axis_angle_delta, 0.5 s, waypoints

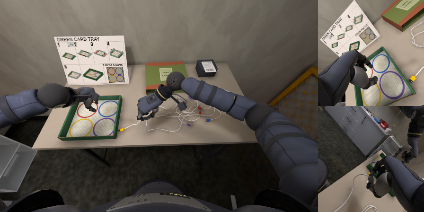R 423 60 942, -7 19 -98, -39 90 20, 0, tips 17 39 107, 19 52 108, 6 45 64, -10 43 57, -22 41 52. L 474 293 977, 0 0 -100, -100 -3 0, 16, tips 15 -25 124, 15 -68 125, 6 -44 75, -10 -40 66, -22 -39 60. Base. Head 0 54. Camera 123 0 1464, 58 0 -81, 0 -100 0

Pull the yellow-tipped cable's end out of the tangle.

right position: -0.2 -10.3 -9.7; rotation: -0.38 -0.24 0.90 20.3; gripper: 0.0; thumb: 0.1 0.5 -0.3; index: 0.1 -0.4 -0.2; middle: 0.0 0.0 0.0; ring: 0.0 0.0 0.0; little: 0.1 -0.1 0.0
left position: 0.0 0.0 0.0; gripper: 1.6; thumb: 0.0 0.0 0.0; index: 0.0 -0.1 0.0; middle: 0.0 0.0 -0.1; little: 0.0 0.0 0.0
base: 0.0 0.0 0.0
